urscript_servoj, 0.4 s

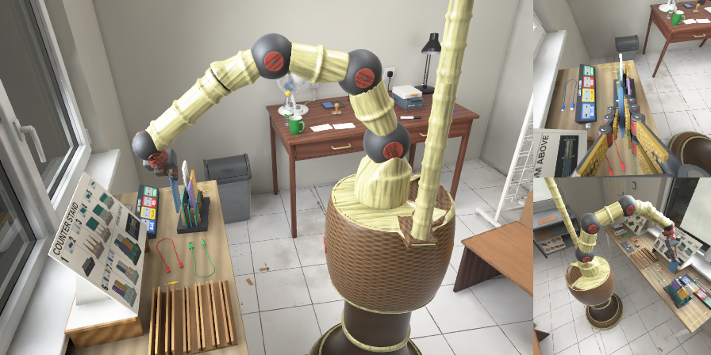R joints -5 24 41 62 -51 65 -63, 717 -137 230, 6 -69 -72, -100 -9 1, 7. Torso joints 303. Base. Camera 325 1002 871, 5 -86 -51, -100 -2 -6
servoj([-0.0818, 0.4156, 0.7185, 1.0770, -0.8824, 1.1258, -1.1037])
rq_move(242)
set_torso([0.303])
set_base([0.000, 0.000, 0.0000])

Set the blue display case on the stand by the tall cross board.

servoj([-0.0684, 0.4176, 0.7154, 1.0751, -0.8953, 1.1265, -1.1082])
rq_move(244)
set_base([0.000, 0.000, -0.0003])
